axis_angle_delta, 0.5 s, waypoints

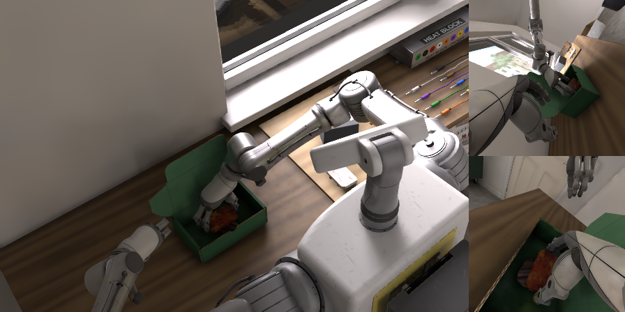R 595 12 823, 0 0 -100, 12 99 0, 85, tips 10 1 134, 26 101 136, 7 102 135, -11 46 60. L 578 231 942, 52 -32 -79, -3 92 -39, 55, tips 13 -15 134, 25 -87 136, 7 -86 135, -11 -44 71. Base. Camera -392 584 2383, 55 -36 -75, -62 -78 -8

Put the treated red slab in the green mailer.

right position: 0.1 -0.1 -1.5; rotation: -0.56 0.75 0.34 0.1; gripper: 7.0; thumb: -0.1 1.6 0.1; index: 0.0 -0.9 0.1; middle: -0.1 -0.7 0.0; ring: 0.0 0.0 0.0
left position: 0.0 0.1 0.0; gripper: 5.5; thumb: 0.0 0.0 0.0; index: 0.0 0.0 0.0; middle: 0.0 -0.1 0.0; ring: 0.0 0.0 0.0
base: 0.0 0.0 0.0
